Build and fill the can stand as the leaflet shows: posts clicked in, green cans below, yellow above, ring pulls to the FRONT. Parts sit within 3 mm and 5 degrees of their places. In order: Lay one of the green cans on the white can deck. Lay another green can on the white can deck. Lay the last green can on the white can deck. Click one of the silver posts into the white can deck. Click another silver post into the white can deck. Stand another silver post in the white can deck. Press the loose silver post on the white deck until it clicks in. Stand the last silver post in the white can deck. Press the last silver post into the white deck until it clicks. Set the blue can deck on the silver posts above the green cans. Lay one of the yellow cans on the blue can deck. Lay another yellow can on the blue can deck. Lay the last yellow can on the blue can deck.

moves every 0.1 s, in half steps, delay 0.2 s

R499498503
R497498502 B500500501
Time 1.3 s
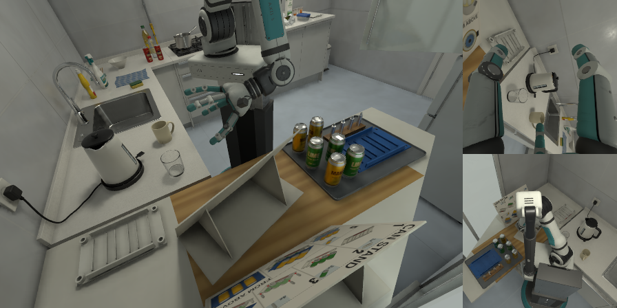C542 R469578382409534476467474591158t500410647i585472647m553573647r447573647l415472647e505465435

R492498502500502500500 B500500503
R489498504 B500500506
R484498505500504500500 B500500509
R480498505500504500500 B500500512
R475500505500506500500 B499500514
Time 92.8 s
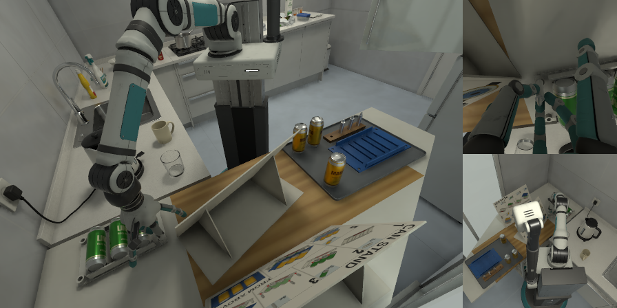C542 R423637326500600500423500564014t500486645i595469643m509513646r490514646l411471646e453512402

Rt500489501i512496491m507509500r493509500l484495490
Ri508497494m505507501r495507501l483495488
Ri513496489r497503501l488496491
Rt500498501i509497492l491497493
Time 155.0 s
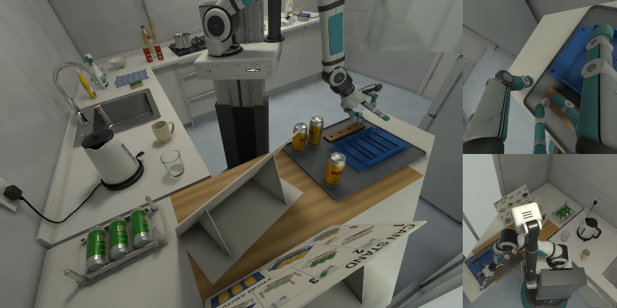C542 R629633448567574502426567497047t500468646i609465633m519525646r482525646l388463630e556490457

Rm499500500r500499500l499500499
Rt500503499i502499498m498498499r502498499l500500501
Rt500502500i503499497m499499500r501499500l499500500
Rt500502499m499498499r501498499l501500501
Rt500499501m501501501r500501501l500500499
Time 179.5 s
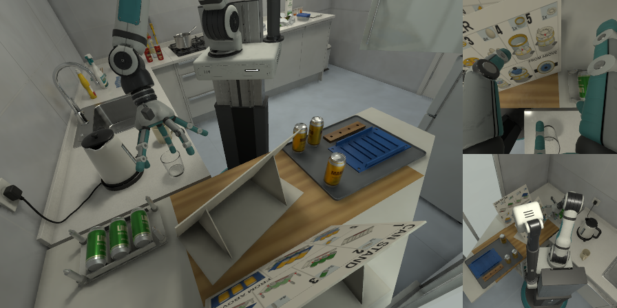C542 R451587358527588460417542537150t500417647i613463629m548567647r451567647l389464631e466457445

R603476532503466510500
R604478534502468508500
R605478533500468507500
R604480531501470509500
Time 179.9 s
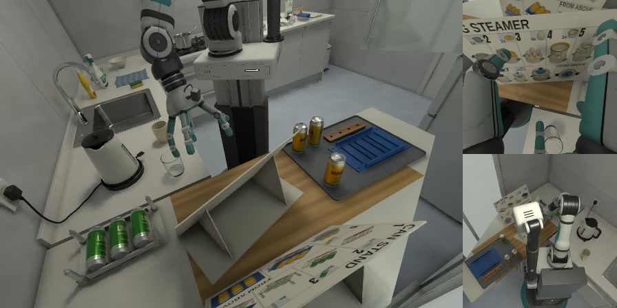C542 R474582365529591469407535516150t500417647i613463629m548567647r451567647l389464631e476452453

R604480531502470508500
R605482533502472508500
R604482534501472509500
R604484534501474509500
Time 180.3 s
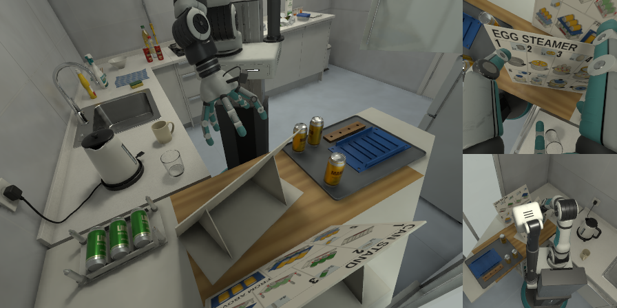C542 R497579372528593476404528495150t500417647i613463629m548567647r451567647l389464631e483450461

R604486531502476508500
R605488533502476508500
R605488533502476508500
R605490533502478508500
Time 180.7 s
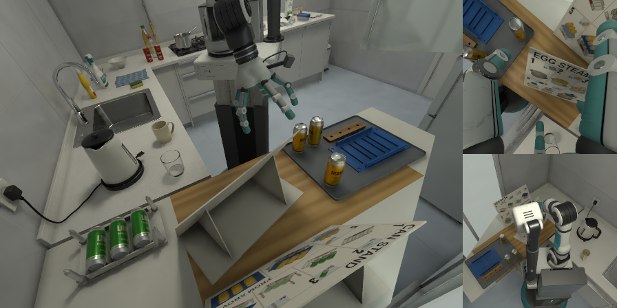C542 R520576379525595482405520477150t500417647i613463629m548567647r451567647l389464631e488449465

R605494533502480508500
R607498532502480508500
R606500530502480508500
R604502531502482508500
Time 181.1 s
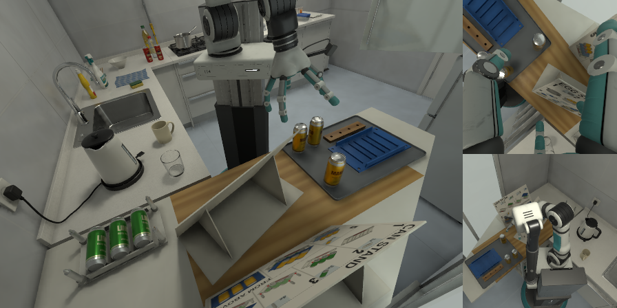C542 R543575386520597487408514463150t500417647i613463629m548567647r451567647l389464631e493449464

R605504533502482508500
R605508533502484508500
R605512533502484508500
R604516531504486507500
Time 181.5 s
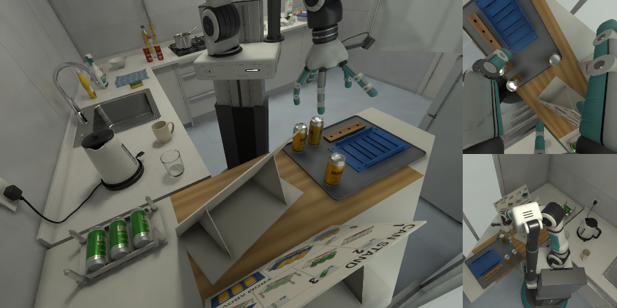C542 R566576393514598491413508452150t500417647i613463629m548567647r451567647l389464631e503452460

R603520532504486507500
R602528531504486507500
R600534532504486507500
R596544529504488507500
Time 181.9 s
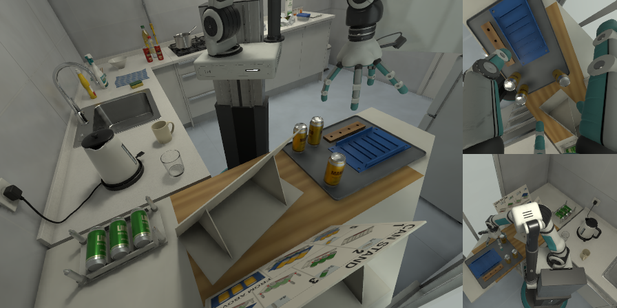C542 R588581400509599494418504443150t500417647i613463629m548567647r451567647l389464631e518458455

R591552528504488507500
R584562527504490507500
R577570524504490507500
R566582521505492504500
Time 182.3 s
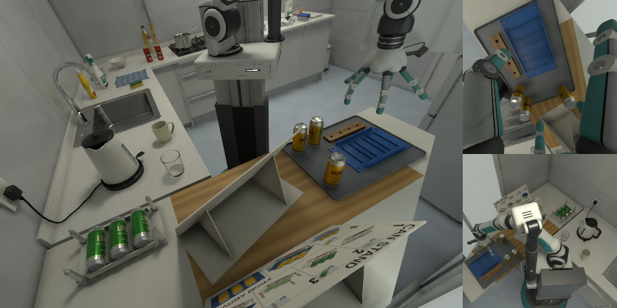C542 R608593406502600498423501436150t500417647i613463629m548567647r451567647l389464631e535470450

R554590517503494501500
R538594513500496500500
R526592508
R515578505
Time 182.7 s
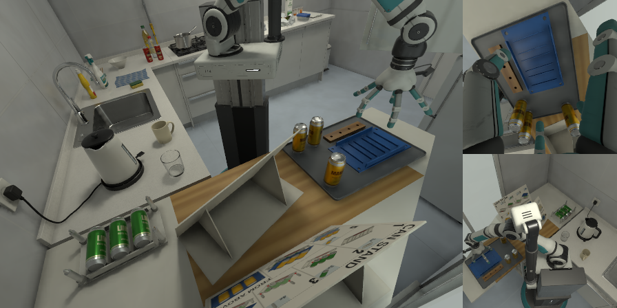C542 R621614409499600500426499432150t500417647i613463629m548567647r451567647l389464631e549486447

R505560504
R499536503
R498520501
R500506500
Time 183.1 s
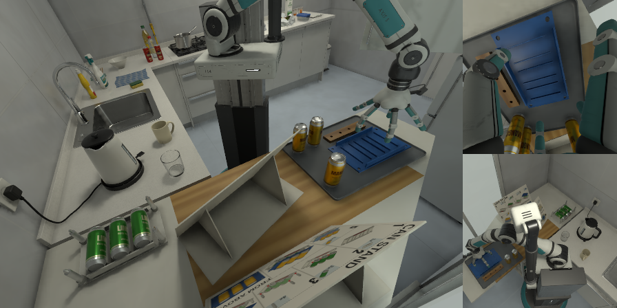C542 R623625410499600500426499432150t500417647i613463629m548567647r451567647l389464631e554495445

hold
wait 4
R494498501
hold
hold
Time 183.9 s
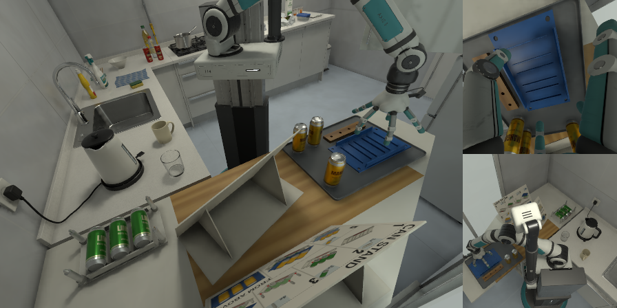C542 R623627410500600500426500432150t500417647i613463629m548567647r451567647l389464631e554496445

hold
Rt500499500m501501499r499501500
Rt500491497m506507497r495508497
Rt500480491m513517491r488517492l497499497
Rt500476487i500500499m517523486r483523486l496499495
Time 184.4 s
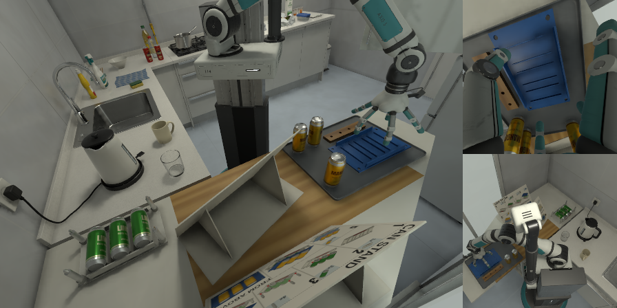C542 R622627410500600500426500432154t500414646i613463629m550569646r450569646l389464631e554496445

Rt500476484m514519486r486519486
Rt500485489i500500499m510514488r489514488l496499495
Rt500493494
Rt500497497
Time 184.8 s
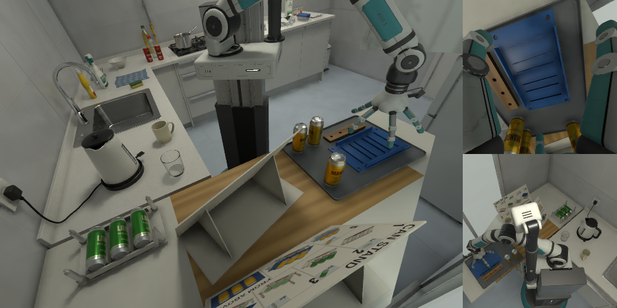C542 R622627410500600500426500432158t500386630i612463629m567592632r433591632l388464630e554496445

hold
R497504502t500502501i497501502m498497502r503497502l502500500
R497520502t500506505i493502504m495494504r505494505l506502503
R498532501t500509508i490503506m494491506r507492506l509503504
R500536500t500511509i489504507m494491507r506492507l509503504
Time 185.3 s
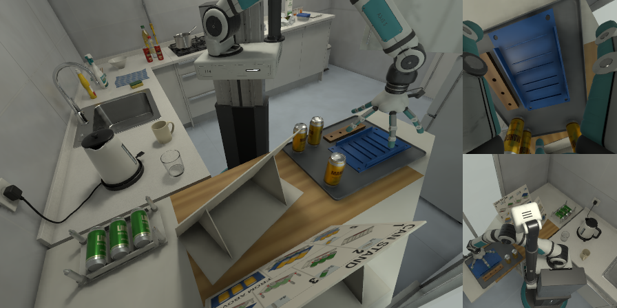C542 R622627410500600500426500432158t500385628i610464630m567592631r432593631l390464632e555497445

R498534501502502499500t500511509i490504508m494491508r507491508l506502503
R497532502t500511508i489504508m494492507r506491507l506502504
R498528501t500504503i496501503m497497503r503495504l505502504
R498524501t500504502i495501503m497497503r503496503l505502504
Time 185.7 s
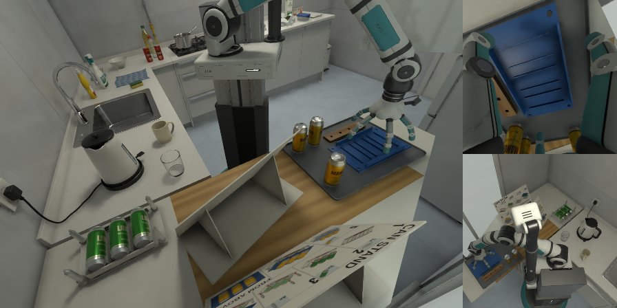C542 R622636410500600501426500433158t500399640i596469640m559581640r441582640l401468638e557502444

R498524501t500503502l505501504
R498524501t500501500i499500500m500499500r500499500l503501502
R498524501t500502501i495502503m497495503r503495503l506502503
R497524502t500499499i501500500m500499500r500500501l502501501
